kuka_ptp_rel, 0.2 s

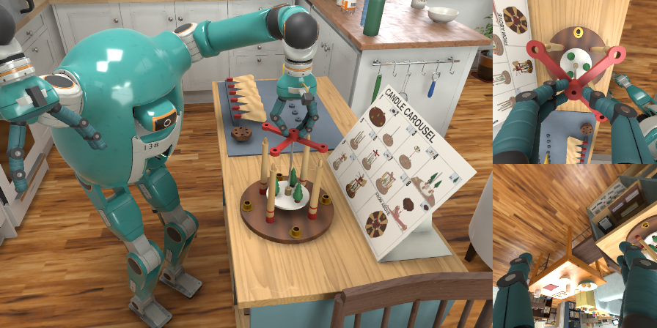R joints 97 127 -39 124 121 -93 -57, 334 -387 339, 34 0 -94, 0 100 0, 126, tips 0 -75 146, 12 74 147, -12 74 147. L joints 124 44 -74 73 -75 101 -78, 548 65 257, 2 1 -100, -73 -68 -2, 19, tips 0 19 146, 12 -17 147, -12 -17 147. Torso joints 428. Base. Camera 901 -633 728, -46 66 -60, 82 58 1

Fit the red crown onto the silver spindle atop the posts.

R: PTP_REL {A1 0.04, A2 -0.06, A3 0.18, A4 -0.09, A5 0.03, A6 -0.15, A7 0.05}
L: PTP_REL {A1 -0.25, A2 0.18, A3 -0.21, A4 0.55, A5 -0.10, A6 -0.48, A7 0.20}
L: GRIP(4.1)
